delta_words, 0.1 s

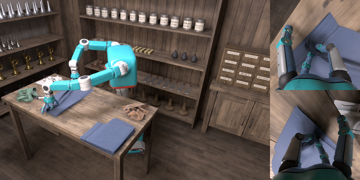R -551 952 1727, 0 100 0, 87 0 -49, 0, tips 0 -12 122, 75 0 122, 0 2 123, -76 0 121. L -652 950 1306, -13 99 4, -86 -13 49, 1, tips 0 11 122, 75 0 122, 0 -3 125, -78 0 120. Base. Camera 1774, 2 50 86, 100 -3 0

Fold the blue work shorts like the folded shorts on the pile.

R left 5 down 1 away 4 tipaway 0 close 1t500494499i514500492m500508497r489500494 L left 5 down 1 tipnear 1 close 1t500507499i512500494m500497494r490500494 B500500500
